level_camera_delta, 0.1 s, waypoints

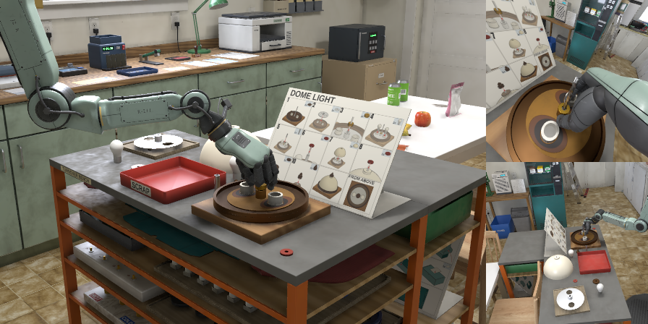R 40 516 1389, 20 94 29, 83 0 -56, 23, tips 20 27 149, 20 85 150, 8 52 90, -13 48 80. Base. Camera 606, 0 31 95, 100 1 0

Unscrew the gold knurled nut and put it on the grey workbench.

R500501501499536501501t500499500i500499500m500499500r500500500 B500500500
